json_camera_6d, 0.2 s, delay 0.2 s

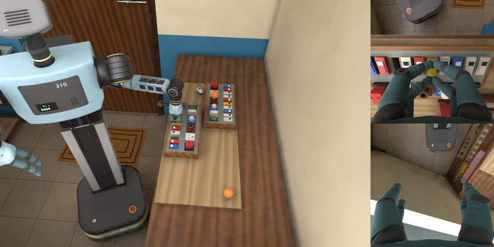R -505 148 803, 0 65 76, 95 -23 20, 112, tips 19 -66 131, 19 66 131, -19 66 131, -19 -66 131. L -45 -17 1391, 0 65 76, 9 -75 65, 0, tips 19 8 129, 19 -5 128, -19 -6 129, -19 6 129. Base. Camera 1132, 0 -65 -76
{"right": {"position": [-0.505, 0.148, 0.803], "rotation": [-0.304, -0.723, 0.620, 0.953, -0.231, 0.198], "gripper": 0.112, "thumb": [0.019, -0.066, 0.131], "index": [0.019, 0.066, 0.131], "middle": [-0.019, 0.066, 0.131], "ring": [-0.019, -0.066, 0.131]}, "left": {"position": [-0.045, -0.017, 1.391], "rotation": [-0.996, -0.068, 0.059, 0.090, -0.754, 0.651], "gripper": 0.000, "thumb": [0.019, 0.008, 0.129], "index": [0.019, -0.005, 0.128], "middle": [-0.019, -0.006, 0.129], "ring": [-0.019, 0.006, 0.129]}, "base": [0.000, 0.000, 0.000]}

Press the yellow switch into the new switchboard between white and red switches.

{"right": {"position": [-0.506, 0.148, 0.803], "rotation": [-0.304, -0.723, 0.621, 0.953, -0.231, 0.198], "gripper": 0.112, "thumb": [0.019, -0.066, 0.131], "index": [0.019, 0.066, 0.131], "middle": [-0.019, 0.066, 0.131], "ring": [-0.019, -0.066, 0.131]}, "left": {"position": [-0.045, -0.001, 1.409], "rotation": [-0.996, -0.068, 0.059, 0.090, -0.754, 0.651], "gripper": 0.005, "thumb": [0.019, 0.010, 0.131], "index": [0.019, -0.011, 0.131], "middle": [-0.019, -0.011, 0.131], "ring": [-0.019, 0.011, 0.131]}, "base": [0.000, 0.000, 0.000]}
